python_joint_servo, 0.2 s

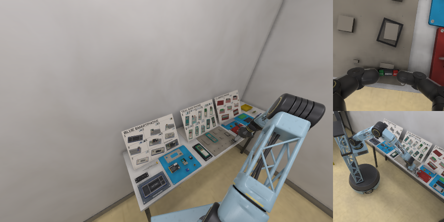R joints 56 50 8 86 19 40 -4, 626 -560 836, 31 11 -94, 47 -88 5, 29, tips 0 -28 158, 30 123 159, 0 24 160, -30 121 160. Torso joints 465. Base. Camera 28 188 1635, 82 -13 -56, -16 -99 0
arm.servo_j([0.983, 0.870, 0.144, 1.499, 0.330, 0.696, -0.065])
arm.gripper.move(0.029)
arm.move_thumb(0.000, -0.028, 0.158)
arm.move_index(0.030, 0.123, 0.159)
arm.move_middle(0.000, 0.024, 0.160)
arm.move_ring(-0.030, 0.121, 0.160)
torso.move(0.465)
base.move(0.000, 0.000, 0.000)

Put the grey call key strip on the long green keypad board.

arm.servo_j([0.983, 0.858, 0.143, 1.503, 0.329, 0.705, -0.061])
arm.gripper.move(0.027)
arm.move_thumb(0.000, -0.028, 0.157)
arm.move_middle(0.000, 0.023, 0.160)
arm.move_ring(-0.030, 0.120, 0.161)
